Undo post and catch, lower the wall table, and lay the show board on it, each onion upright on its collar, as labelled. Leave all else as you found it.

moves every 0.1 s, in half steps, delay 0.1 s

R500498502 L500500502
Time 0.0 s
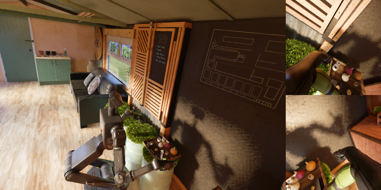C522 R583743494513548587596514478096t515488623i521606624m504606625r487607622l472604602e486755453 L528733625567540437441477423096t515512623i521394624m504394625r487393622l472396602e433768623

R500496502 L500496502
R500488502e500490500 L500490502e500490500
R500478500e500478500 L500480502e498478500
R500468500e500468500 L500470502e498468498
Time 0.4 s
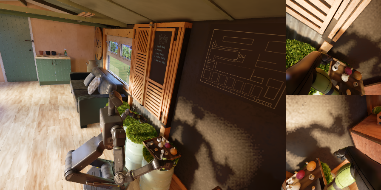C522 R583740494513548587596514478096t515488623i521606624m504606625r487607622l472604602e486753453 L528731625567540437441477423096t515512623i521394624m504394625r487393622l472396602e433766623

R500462502e500462500 L500462502e500462500
R500452502e502458498 L500454502e504458503
R500448502e505456497 L500450502e507456505
R500450502e503456496 L500452502e507458505
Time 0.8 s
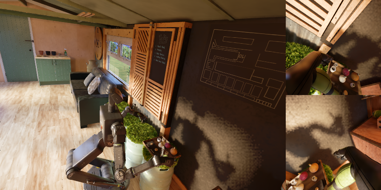C522 R583731494513548587596514478096t515488623i521606624m504606625r487607622l472604602e487744452 L528721625567540437441477423096t515512623i521394624m504394625r487393622l472396602e434757624

R500456502e502460498 L500456502e504460503
R500462502e500462502 L500462502e500462500
R500462502e500462502 L500460502e500462500
R500462502e500460500 L500462502e498460498
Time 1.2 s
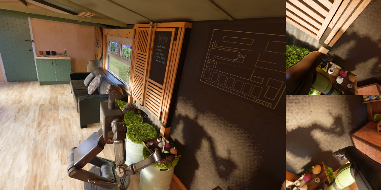C522 R583721494513548587596514478096t515488623i521606624m504606625r487607622l472604602e487735452 L528711625567540437441477423096t515512623i521394624m504394625r487393622l472396602e434748624

R500458502e500460500 L500460500e500460498
R500460502e500460500 L500460500e498460498
R500458500e500460500 L500458502e500458500
R500460500e500460502 L500460502e498460500
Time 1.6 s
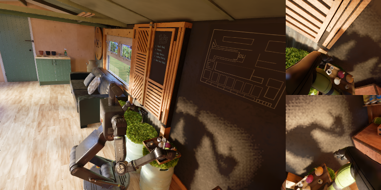C522 R583713494513548587596514478096t515488623i521606624m504606625r487607622l472604602e487726452 L528703625567540437441477423096t515512623i521394624m504394625r487393622l472396602e434739624

R500456502e500460500 L500460502e500460500
R500458502e500460500 L500460502e498460500
R500458502e500460500 L500460502e498460500
R498458502e500460500 L498460502e498460500
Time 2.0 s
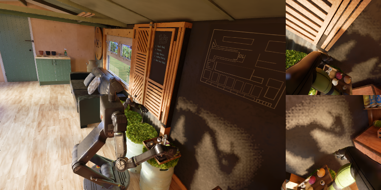C522 R583704494513548587596514478096t515488623i521606624m504606625r487607622l472604602e487717452 L528694625567540437441477423096t515512623i521394624m504394625r487393622l472396602e434730624

R498458502e500460500 L498460502e500460498
R498458502e500460500 L500458502e500460500
R500458502e500460500 L500458502e500460500
R500458502e500460500 L498458502e500460500
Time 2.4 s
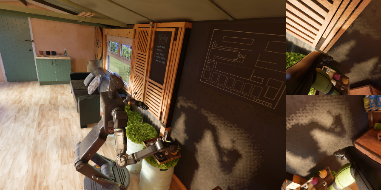C522 R583695494513548587596514478096t515488623i521606624m504606625r487607622l472604602e487709452 L528685625567540437441477423096t515512623i521394624m504394625r487393622l472396602e434722624

R500458502e500460500 L498458502e500460500
R498460502e498460502 L498462502e498460498
R498466502e495462503 L500468502e493462495
R498476500e495470505 L498476502e489468492
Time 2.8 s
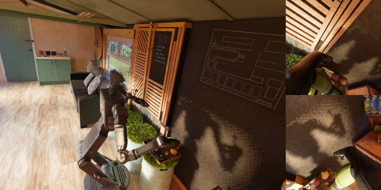C522 R583687494513548587596514478096t515488623i521606624m504606625r487607622l472604602e487700452 L528677625567540437441477423096t515512623i521394624m504394625r487393622l472396602e434713623

R498486502e497484504 L498486500e493482495
hold
R498496502 L498498502
hold
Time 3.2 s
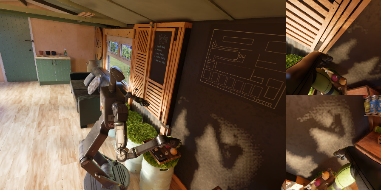C522 R583686494513548587596514478096t515488623i521606624m504606625r487607622l472604602e486698453 L528676625567540437441477423096t515512623i521394624m504394625r487393622l472396602e433711623

hold
hold
B500502498
B499510493
B497523484
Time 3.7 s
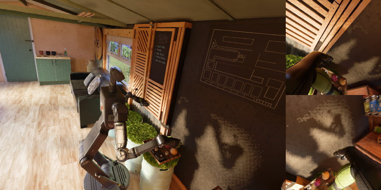C522 R582686494514547587596515477096t515488623i521606624m504606625r487607622l472604602e485698454 L529676625566540437440477423096t515512623i521394624m504394625r487393622l472396602e433711624

B495536476
B494546469
B494553463
B494559459
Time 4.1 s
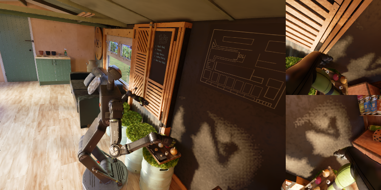C522 R564685500523548585593514467096t515488623i521606624m504606625r487607622l472604602e467698467 L525676637559539430432477430096t515512623i521394624m504394625r487393622l472396602e430711642

B493561457
B493561457
B494558459
B495552464
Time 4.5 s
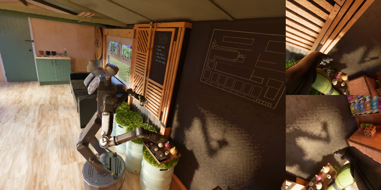C522 R547685507532548582589514456096t515488623i521606624m504606625r487607622l472604602e444698488 L524676647551539423425477438096t515512623i521394624m504394625r487393622l472396602e431711666

B495544469
B496534476
B497523484
B498511493
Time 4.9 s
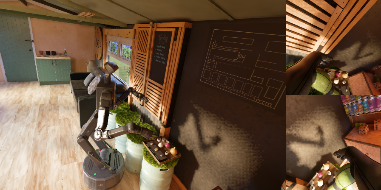C522 R537685513539548579585514450096t515488623i521606624m504606625r487607622l472604602e432698502 L524676655545539420420477444096t515512623i521394624m504394625r487393622l472396602e433711680

hold
hold
hold
hold
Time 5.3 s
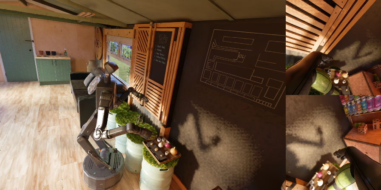C522 R537686512539548579585515450096t515488623i521606624m504606625r487607622l472604602e432698502 L525676653544540420420477444096t515512623i521394624m504394625r487393622l472396602e433711681

hold
hold
hold
hold
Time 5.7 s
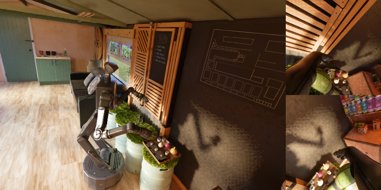C522 R537686513539548579585514450096t515488623i521606624m504606625r487607622l472604602e432698502 L524676654545540420420477444096t515512623i521394624m504394625r487393622l472396602e433711681

L498488510499498496500
L496474522497496491500t500495501i500505501m500506500r500506500l500504502
L495454540494492487500t500489501i500512501m500512500r500512500l500509505
L494432558491488480500t500492501i500509501m500512500r500512500
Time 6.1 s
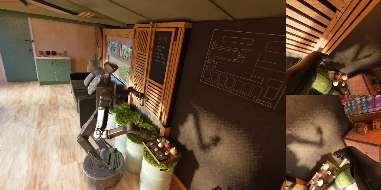C522 R537686512539548579585514450096t515488623i521606624m504606625r487607622l472604602e432698502 L524670659549535420421480442091t515507624i521401626m504400625r487399622l472400604e433710682

L492416572488486474500t500494500m500505500r500505500l501506503
L490406580487484469500t500499500r500503500
L490400580487484467500t500490501i500505500m500502500
L491400576487482469500t500497500i500503500
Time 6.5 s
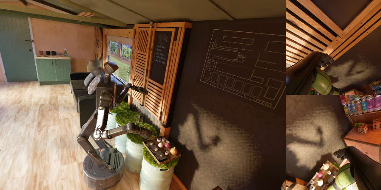C522 R537686513539548579585514450096t515488623i521606624m504606625r487607622l472604602e432698502 L523649675564516425425492435079t515500625i521406626m504405625r488406622l473406607e437708686

L488396569489482470500t500490501i500504501m500503500
L486392560489480468500t500501500i500500499m500501500
L481388552489480468500t500503500
L478386543491480470500t500505499i500499499
